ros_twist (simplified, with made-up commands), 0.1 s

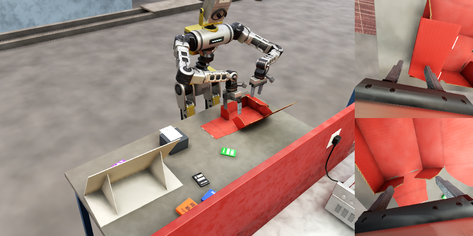R 422 -101 111, 26 -1 -97, 96 -3 26, 109. L 380 139 122, 0 0 -100, -1 -100 0, 55. Base. Camera 1434 -1241 1117, -65 48 -59, 57 82 3

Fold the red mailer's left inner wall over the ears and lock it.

right_twist: {linear: {x: 0.012, y: 0.004, z: -0.049}, angular: {x: 0.01, y: 0.10, z: 0.00}}
right_gripper: {position: 0.110}
left_twist: {linear: {x: 0.000, y: 0.000, z: 0.000}, angular: {x: 0.00, y: 0.00, z: 0.00}}
left_gripper: {position: 0.055}
cmd_vel: {linear: {x: 0.000, y: 0.000}, angular: {z: 0.00}}
